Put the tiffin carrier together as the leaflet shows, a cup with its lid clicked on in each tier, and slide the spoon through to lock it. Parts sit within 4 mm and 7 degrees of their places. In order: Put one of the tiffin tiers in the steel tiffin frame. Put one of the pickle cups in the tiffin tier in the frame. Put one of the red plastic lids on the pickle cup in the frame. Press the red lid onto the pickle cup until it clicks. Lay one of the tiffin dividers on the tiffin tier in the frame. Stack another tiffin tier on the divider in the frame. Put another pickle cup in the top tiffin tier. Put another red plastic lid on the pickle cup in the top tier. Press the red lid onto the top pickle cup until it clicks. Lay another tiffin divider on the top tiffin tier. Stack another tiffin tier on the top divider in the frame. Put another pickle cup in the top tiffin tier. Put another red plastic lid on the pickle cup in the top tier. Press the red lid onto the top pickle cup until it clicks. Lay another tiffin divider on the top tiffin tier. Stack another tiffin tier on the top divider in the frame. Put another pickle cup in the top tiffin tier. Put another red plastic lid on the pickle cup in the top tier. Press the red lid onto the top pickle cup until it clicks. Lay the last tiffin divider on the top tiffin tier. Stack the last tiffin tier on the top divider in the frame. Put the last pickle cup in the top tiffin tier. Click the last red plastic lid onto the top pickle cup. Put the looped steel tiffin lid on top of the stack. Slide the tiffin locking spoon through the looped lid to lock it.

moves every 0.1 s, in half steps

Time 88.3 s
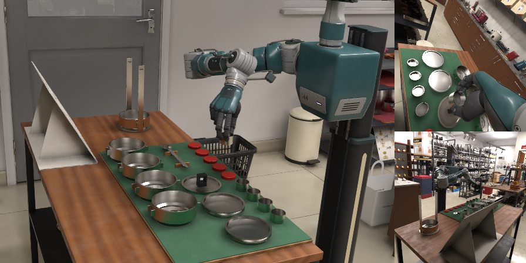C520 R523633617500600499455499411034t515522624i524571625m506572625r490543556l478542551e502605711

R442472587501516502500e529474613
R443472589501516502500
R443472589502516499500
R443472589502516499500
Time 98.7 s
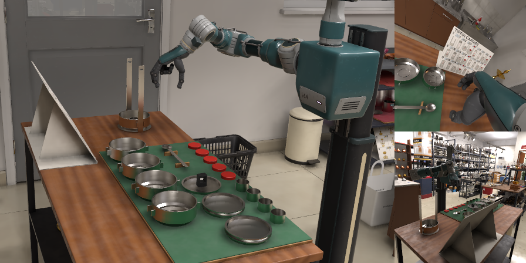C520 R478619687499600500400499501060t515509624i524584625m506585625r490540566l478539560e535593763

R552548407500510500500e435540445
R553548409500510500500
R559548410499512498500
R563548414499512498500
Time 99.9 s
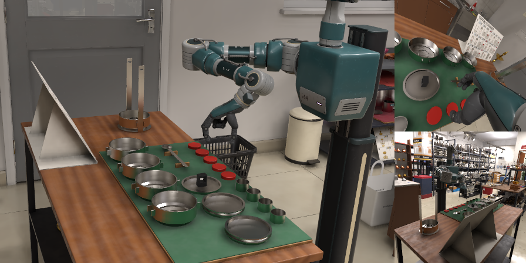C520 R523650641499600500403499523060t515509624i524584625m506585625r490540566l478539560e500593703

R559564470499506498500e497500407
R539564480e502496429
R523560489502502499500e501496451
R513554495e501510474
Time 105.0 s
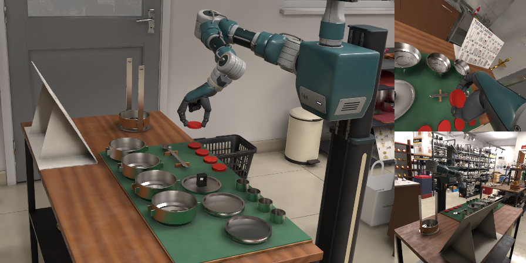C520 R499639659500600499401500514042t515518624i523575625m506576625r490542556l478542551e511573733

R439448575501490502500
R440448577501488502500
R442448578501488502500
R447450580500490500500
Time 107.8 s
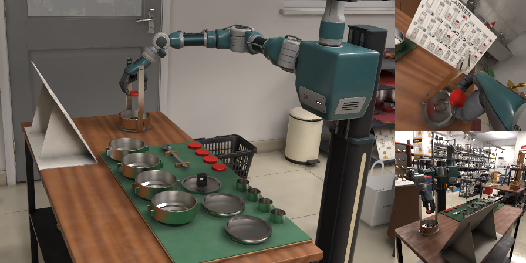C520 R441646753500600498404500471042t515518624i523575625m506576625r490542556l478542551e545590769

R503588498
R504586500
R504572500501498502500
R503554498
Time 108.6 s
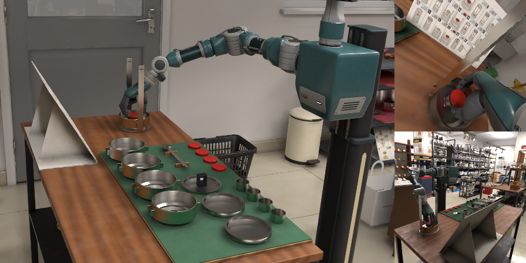C520 R441667753500600498404499471042t515518624i523575625m506576625r490542556l478542551e541591767

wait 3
R504496495
hold
R503496498
hold
hold
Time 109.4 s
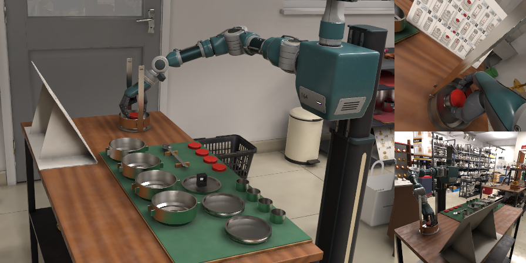C520 R441667753500600498404499471042t515518624i523575625m506576625r490542556l478542551e541591767

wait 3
R503504498
R504510500
R504512500
R503510498499500498500
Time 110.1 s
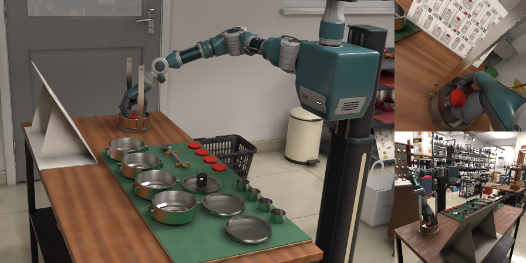C520 R441669753500600498404499471042t515518624i523575625m506576625r490542556l478542551e541591767

R503508498
R503506498500500500500t500513498i500494499m500494499r500501500
R503502498t500504500i500498500m500498500r500501500
Rt500499500i500501500m500501500r500499500
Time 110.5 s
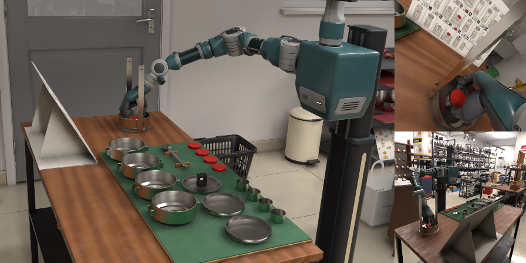C520 R441671753500600498404500471043t515518624i524575626m506576625r490543556l478542551e540591766

Rt500499500i500502500m500501500r500499500
Rt500499500i500502500m500502500
Rt500498500i500502500m500502500
Rt500495500i500506500m500505500r500500501l500499501
Rr500499502l501497503
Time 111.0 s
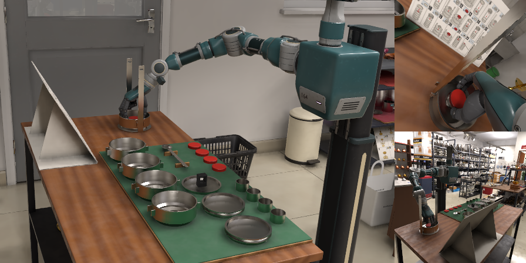C520 R441671753501600498404500471050t515514624i524579626m506580625r490542556l478542551e540591766

Rm500502500r500499506l501498505
Rr500499504l501499503
Rl500501504
Rr500500502l500500503
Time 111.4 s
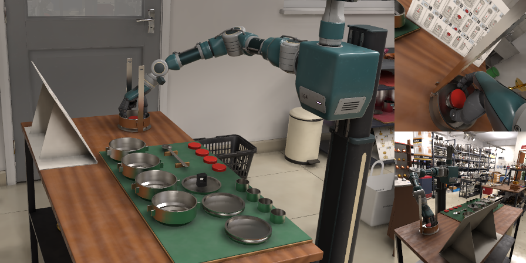C520 R441671753501600498404500471056t515511624i524583626m506582625r490541561l478540556e540591766

Rl500500503
Rr500500502
Rr500500502
Rr500500502l501500501
R503490498r500500502
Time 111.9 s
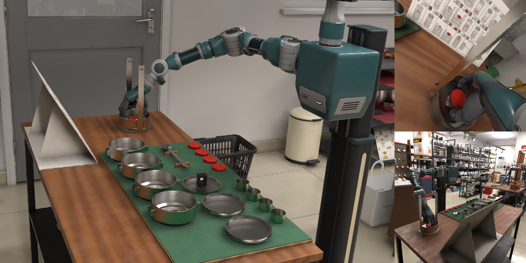C520 R441671753501600498404500471056t515511624i524583626m506582625r490541565l479540559e540591766

R503482498
R503478498l500499501
R503482498
R503488498
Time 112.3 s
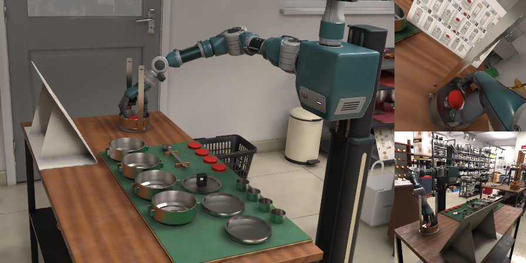C520 R441667753501600498404500471056t515511624i524583626m506582625r490540566l479539560e541591767

hold
hold
Rt500503500i500497500m500498500
Rt500508500i500492500m500492500
Rt500512500i500488500m500489500
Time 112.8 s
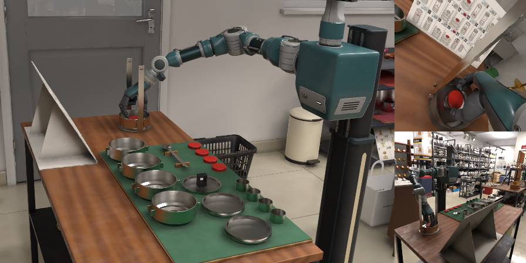C520 R441667753501600498404500471045t515516625i524577626m506577625r490540566l479539560e541591767

Rt500511500i500488500m500489500
Rt500510500i500494500m500491501
Rt500503500i500495500m500496501
Rt500504500m500497500
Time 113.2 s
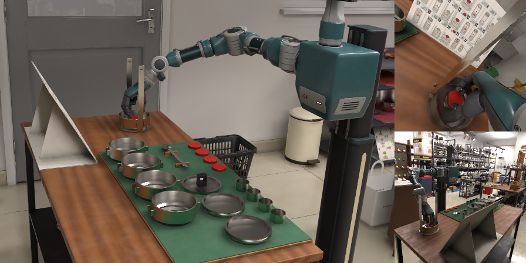C520 R441667754501600498404500471026t515526625i524567626m506567626r490540566l479539560e541591767

Rt501504499i499496499m500497499l500500499
R503498498t500502500i500499500m500499500
R503508498
R503516498
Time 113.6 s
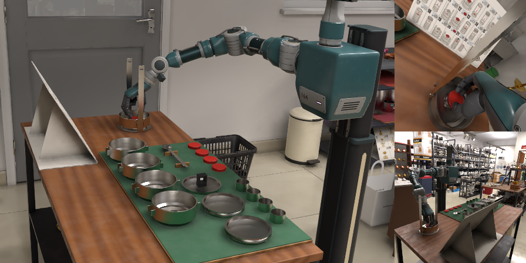C520 R441668754500600498404500471022t515528625i524565626m506565625r490540566l478539559e541591767

R505518497
R505520497l501500500
R505526497
R505532497i500501500
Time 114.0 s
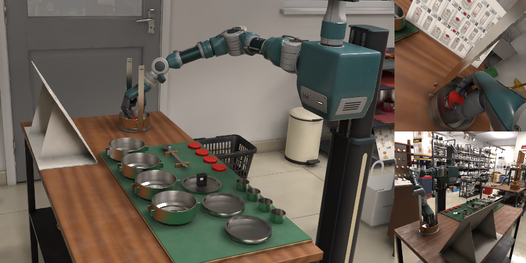C520 R441669753499600497404498471022t515527625i524564625m506564625r490540566l479539559e540591766

Rm501501501
Rt501502500m501502501
hold
hold
R506516499t501502500
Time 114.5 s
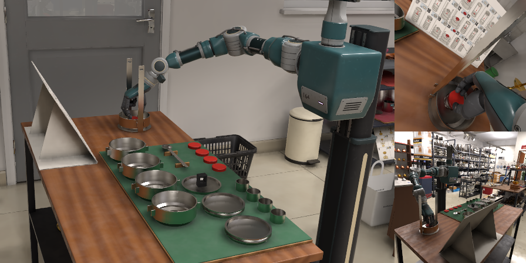C520 R441669753500600497404499471022t515527624i524564625m506564625r490540566l479539559e539591766

R506502499t501499500i500505501m501506501
R505480497t501492500i499512500m501513501
R504460495t500489500i499514500m500515501
R504452495t500492500i500508500m499507500
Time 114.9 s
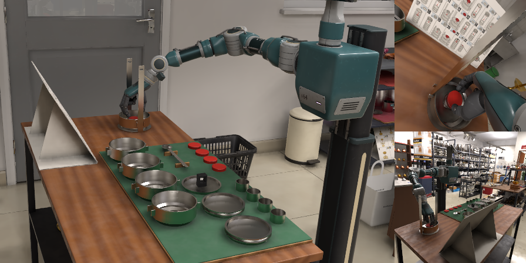C520 R440665753501600498404500471039t516521624i523575625m507576626r490540566l479539559e541591767

R505460497i501500500m499500499
R503476498m500497499
R503486498t499500500
R503494498t500501500
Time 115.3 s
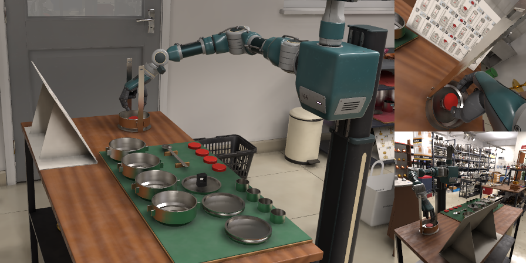C520 R441660753500600498404500471043t515518624i524576625m507576625r490540566l479539559e543590768

Rt500501500
hold
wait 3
R504500500
hold
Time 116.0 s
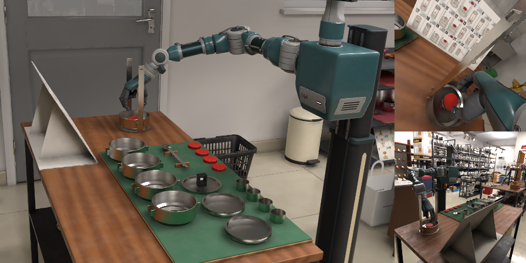C520 R441660753501600498404500471042t515518624i524576625m507576625r490540566l479539559e543590768

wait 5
Rt500498500i500503500
Rt500486501i500517499m500509500r500500503l500500502
Rt500466496i499534493m499524498r498509529l500500515
Rt498457488i497541487m498541490r497544548l497520540
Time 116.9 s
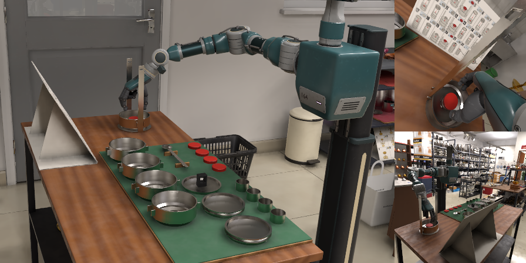C520 R441660754501600498404500471073t515502625i524594624m507586625r490540575l479538564e543590768

Rt498463483i497534485m498543484r495578536l492562538
Rt498478486i498521488m498529486r496574510l490583506
Rt502491492r502539493l493561483
Rt502496496i500503497r503518491l500522485
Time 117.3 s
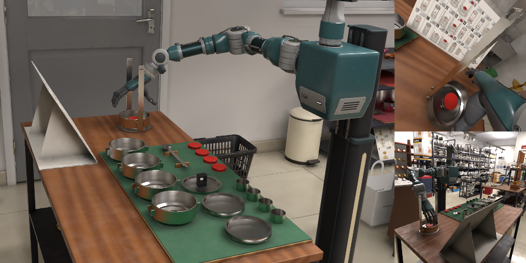C520 R441660754501600498404500471096t514465608i521629608m504629609r485621610l469618591e543590768

Rr502509494l501506493
R503486498l500504496
R503464498
R502434499l499503497
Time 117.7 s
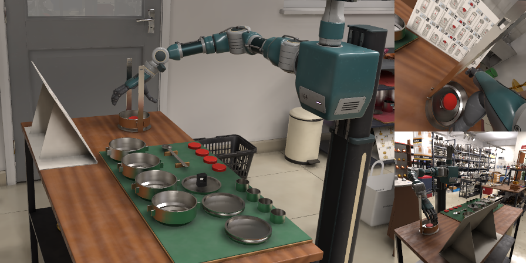C520 R441657753501600498404500471096t515463606i521630607m504630608r487630604l470623586e544590769

R502408499
R502392496
R502386499
R502384499
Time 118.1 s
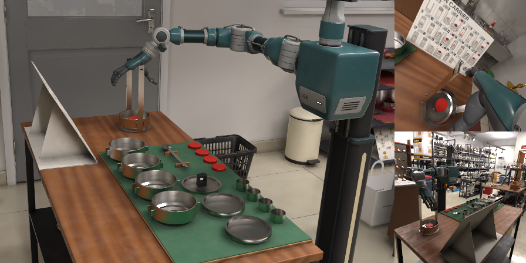C520 R441636754500600498404500470096t515463606i521630607m504630608r487630604l470624585e546589770

R502384499
R504388495
R506396487
R516416468500498500500t500505505i500495505m500495505r500495505l502495506
